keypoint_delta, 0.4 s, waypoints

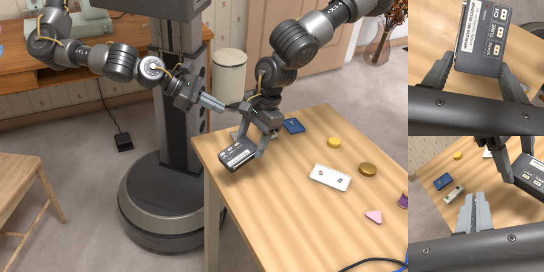R 40 556 782, 88 47 -12, -17 7 -98, 3. L 118 604 681, -21 97 -12, -54 -2 84, 64. Camera 714, 0 64 77, 100 0 0

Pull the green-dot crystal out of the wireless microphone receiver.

R503532512488519483490512492 L504509493502500427538491491
